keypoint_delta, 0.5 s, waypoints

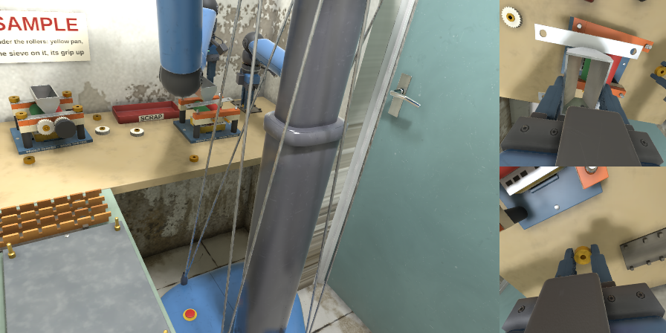R 48 494 1277, 0 100 0, -32 0 95, 27. L -112 382 1136, -1 100 6, 82 -3 58, 57. Base. Camera 572, 6 51 86, 99 -12 0

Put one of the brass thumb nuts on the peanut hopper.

R500500500491500526508500475 L528520549496504477507499496 B500500500
